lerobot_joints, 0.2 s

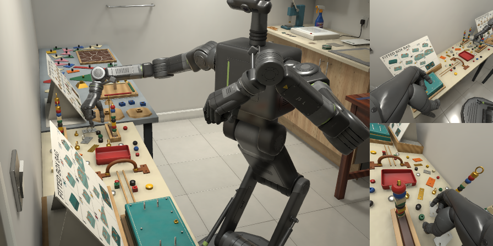R joints -16 67 25 67 105 -73 -47, 328 -608 76, -7 27 -96, 97 25 0, 29, tips 15 17 124, 15 77 126, 6 43 74, -10 41 66, -22 39 60. L joints 75 52 -39 99 103 -91 15, 429 201 375, -27 -28 -92, -76 65 2, 29, tips 15 -16 124, 15 -78 125, 6 -44 74, -10 -41 66, -22 -39 59. Torso joints 343. Base. Camera 1233 872 826, -64 -65 -41, -71 70 1
{"right_j1.pos": -15.9, "right_j2.pos": 66.7, "right_j3.pos": 24.9, "right_j4.pos": 66.6, "right_j5.pos": 104.6, "right_j6.pos": -72.7, "right_j7.pos": -46.8, "right_grip.pos": 30, "right_thumb_x.pos": 15.1, "right_thumb_y.pos": 16.8, "right_thumb_z.pos": 124.4, "right_index_x.pos": 14.9, "right_index_y.pos": 77.4, "right_index_z.pos": 125.8, "right_middle_x.pos": 6.1, "right_middle_y.pos": 43.4, "right_middle_z.pos": 74.2, "right_ring_x.pos": -10.3, "right_ring_y.pos": 40.6, "right_ring_z.pos": 66.0, "right_little_x.pos": -21.7, "right_little_y.pos": 39.1, "right_little_z.pos": 59.6, "left_j1.pos": 74.7, "left_j2.pos": 52.0, "left_j3.pos": -38.6, "left_j4.pos": 99.0, "left_j5.pos": 103.0, "left_j6.pos": -91.5, "left_j7.pos": 14.6, "left_grip.pos": 30, "left_thumb_x.pos": 15.0, "left_thumb_y.pos": -16.3, "left_thumb_z.pos": 124.4, "left_index_x.pos": 14.9, "left_index_y.pos": -77.6, "left_index_z.pos": 125.3, "left_middle_x.pos": 6.2, "left_middle_y.pos": -43.6, "left_middle_z.pos": 74.1, "left_ring_x.pos": -10.0, "left_ring_y.pos": -40.7, "left_ring_z.pos": 65.6, "left_little_x.pos": -21.7, "left_little_y.pos": -38.6, "left_little_z.pos": 59.3, "t1.pos": 343.2, "forward.pos": 0.0, "left.pos": 0.0, "turn_left.pos": 0.0}

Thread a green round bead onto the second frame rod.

{"right_j1.pos": -9.0, "right_j2.pos": 65.8, "right_j3.pos": 17.3, "right_j4.pos": 62.1, "right_j5.pos": 104.5, "right_j6.pos": -73.5, "right_j7.pos": -54.3, "right_grip.pos": 30, "right_thumb_x.pos": 15.2, "right_thumb_y.pos": 16.5, "right_thumb_z.pos": 124.4, "right_index_x.pos": 14.9, "right_index_y.pos": 77.4, "right_index_z.pos": 125.8, "right_middle_x.pos": 6.0, "right_middle_y.pos": 43.8, "right_middle_z.pos": 73.9, "right_ring_x.pos": -10.3, "right_ring_y.pos": 40.6, "right_ring_z.pos": 66.0, "right_little_x.pos": -21.4, "right_little_y.pos": 39.1, "right_little_z.pos": 59.8, "left_j1.pos": 74.6, "left_j2.pos": 52.0, "left_j3.pos": -38.6, "left_j4.pos": 99.0, "left_j5.pos": 103.1, "left_j6.pos": -91.5, "left_j7.pos": 14.5, "left_grip.pos": 31, "left_thumb_x.pos": 15.1, "left_thumb_y.pos": -15.9, "left_thumb_z.pos": 124.4, "left_index_x.pos": 15.0, "left_index_y.pos": -77.5, "left_index_z.pos": 125.3, "left_middle_x.pos": 6.1, "left_middle_y.pos": -43.5, "left_middle_z.pos": 73.7, "left_ring_x.pos": -10.0, "left_ring_y.pos": -40.6, "left_ring_z.pos": 65.2, "left_little_x.pos": -21.5, "left_little_y.pos": -38.6, "left_little_z.pos": 59.3, "t1.pos": 343.3, "forward.pos": 0.0, "left.pos": 0.0, "turn_left.pos": 0.0}
